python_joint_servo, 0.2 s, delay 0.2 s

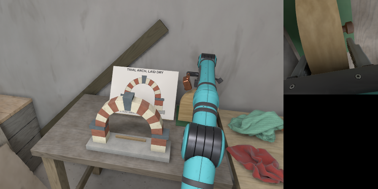R joints 21 36 49 0 95 -96, 932 -328 158, 0 0 -100, -97 26 0, 60. Base. Camera 4 84 696, 88 -7 -48, -7 -100 2
arm.servo_j([0.360, 0.625, 0.860, 0.000, 1.653, -1.671])
arm.gripper.move(0.060)
base.move(0.000, 0.000, 0.000)

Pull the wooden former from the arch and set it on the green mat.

arm.servo_j([0.360, 0.663, 0.673, 0.001, 1.802, -1.670])
